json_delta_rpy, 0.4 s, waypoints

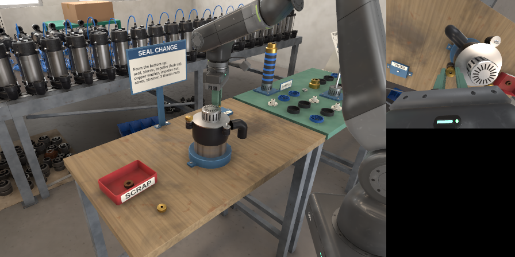R 447 -344 160, 0 0 -100, 20 98 0, 22. Camera 400 492 534, 13 -86 -49, -99 -15 -1

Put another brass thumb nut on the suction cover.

{"arm": {"position": {"x": 0.6, "y": 0.1, "z": 0.3}, "rotation": {"roll": 0.1, "pitch": 0.0, "yaw": -0.3}, "grip": 0.30}}
